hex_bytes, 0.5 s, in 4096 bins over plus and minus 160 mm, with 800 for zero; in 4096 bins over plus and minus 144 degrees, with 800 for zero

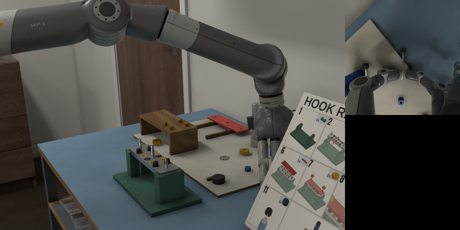R 248 529 1137, 12 99 -3, -23 0 -97, 11, tips 0 -18 157, 30 125 157, 0 16 160, -30 125 157. Base. Camera 540, -2 31 95, 100 5 0

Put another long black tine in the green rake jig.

8097FB7FE800800800FF880084C8028008008008007AF800800800800800800800
